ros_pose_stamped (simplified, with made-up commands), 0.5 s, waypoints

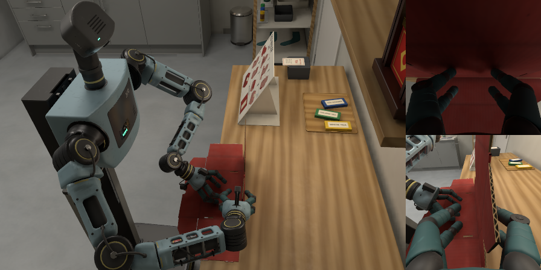R 483 -111 138, -3 90 -44, 100 1 -4, 40, tips 19 -28 131, 19 28 131, -19 28 131, -19 -28 131. L 406 -2 30, 76 1 -65, -2 100 0, 59, tips 19 37 131, 19 -37 131, -19 -36 131, -19 37 131. Base. Camera 549 -808 1033, -17 73 -66, 98 16 -8
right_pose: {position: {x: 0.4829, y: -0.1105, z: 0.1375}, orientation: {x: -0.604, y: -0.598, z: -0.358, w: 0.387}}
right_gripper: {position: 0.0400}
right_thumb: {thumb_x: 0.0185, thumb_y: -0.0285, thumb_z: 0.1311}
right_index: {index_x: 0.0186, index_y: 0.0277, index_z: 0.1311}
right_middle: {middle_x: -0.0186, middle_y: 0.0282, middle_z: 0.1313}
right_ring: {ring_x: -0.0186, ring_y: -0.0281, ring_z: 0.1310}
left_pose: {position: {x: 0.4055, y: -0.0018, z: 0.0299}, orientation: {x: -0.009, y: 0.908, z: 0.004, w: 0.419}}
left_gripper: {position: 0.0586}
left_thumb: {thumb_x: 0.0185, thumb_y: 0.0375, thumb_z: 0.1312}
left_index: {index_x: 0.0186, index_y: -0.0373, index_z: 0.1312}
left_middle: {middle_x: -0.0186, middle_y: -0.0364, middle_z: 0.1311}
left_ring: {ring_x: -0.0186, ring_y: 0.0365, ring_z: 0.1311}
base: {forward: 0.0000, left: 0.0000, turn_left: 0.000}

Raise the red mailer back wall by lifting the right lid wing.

right_pose: {position: {x: 0.4263, y: -0.1188, z: 0.1214}, orientation: {x: -0.465, y: -0.710, z: -0.428, w: 0.309}}
right_gripper: {position: 0.0387}
right_thumb: {thumb_x: 0.0185, thumb_y: -0.0280, thumb_z: 0.1314}
right_index: {index_x: 0.0186, index_y: 0.0268, index_z: 0.1311}
right_middle: {middle_x: -0.0186, middle_y: 0.0272, middle_z: 0.1303}
right_ring: {ring_x: -0.0186, ring_y: -0.0287, ring_z: 0.1313}
left_pose: {position: {x: 0.4063, y: -0.0019, z: 0.0224}, orientation: {x: -0.008, y: 0.909, z: 0.004, w: 0.416}}
left_gripper: {position: 0.0436}
left_thumb: {thumb_x: 0.0205, thumb_y: 0.0315, thumb_z: 0.1302}
left_index: {index_x: 0.0186, index_y: -0.0386, index_z: 0.1319}
left_middle: {middle_x: -0.0186, middle_y: -0.0368, middle_z: 0.1311}
left_ring: {ring_x: -0.0186, ring_y: 0.0368, ring_z: 0.1311}
base: {forward: 0.0002, left: 0.0001, turn_left: 0.000}
